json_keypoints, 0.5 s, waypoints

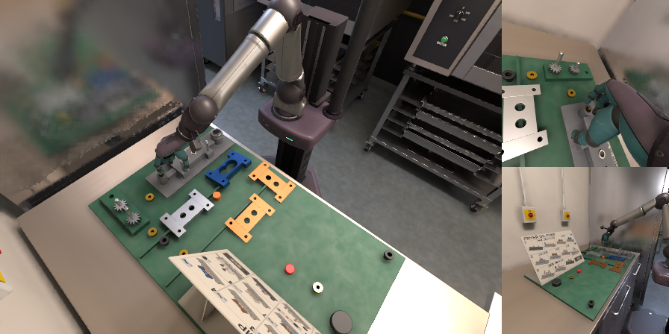R 611 -58 128, 9 6 -99, 76 -65 3, 37, tips 15 12 125, 15 83 125, 6 44 75, -10 40 66, -21 39 60. Base. Camera 849 449 817, -47 -38 -79, -65 76 2
{"arm": {"points": [600.5, -64.7, 247.6, 589.7, -39.3, 127.4, 632.9, -75.9, 129.1], "thumb": [14.8, 11.7, 124.6], "index": [14.7, 82.8, 125.1], "middle": [6.2, 43.8, 74.6], "ring": [-10.2, 40.2, 66.0], "little": [-21.0, 39.1, 59.6]}, "base": [0.0, 0.0, 0.000]}

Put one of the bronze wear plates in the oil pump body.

{"arm": {"points": [504.4, 113.0, 203.5, 547.8, 139.0, 91.9, 562.4, 91.8, 97.6], "thumb": [15.3, 15.7, 124.6], "index": [15.1, 76.9, 125.3], "middle": [6.3, 43.7, 74.5], "ring": [-9.2, 40.2, 66.0], "little": [-21.3, 39.3, 58.9]}, "base": [-0.1, 0.1, 0.000]}
